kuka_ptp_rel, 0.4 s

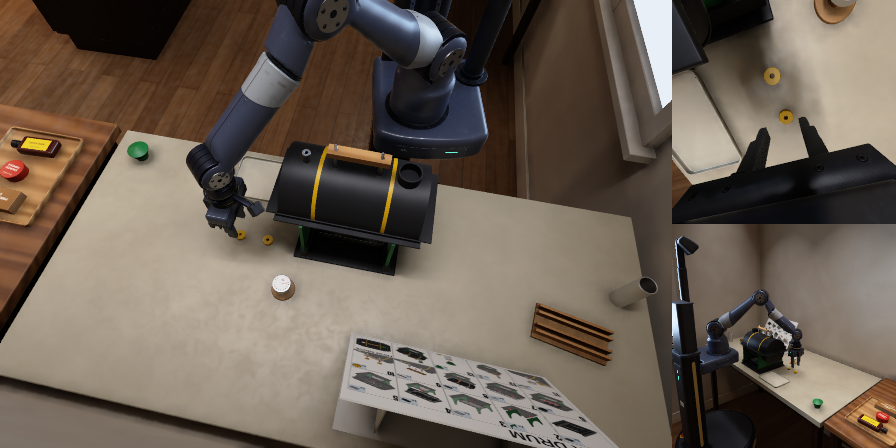R joints 54 59 70 0 50 -134, 381 -434 827, 0 0 -100, 98 -17 0, 44. Torso joints 521. Base. Camera 799 -197 1630, -47 0 -88, -3 100 1

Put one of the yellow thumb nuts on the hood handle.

PTP_REL {A1 -0.27, A2 5.50, A3 -2.17, A4 -0.51, A5 -2.95, A6 0.60}
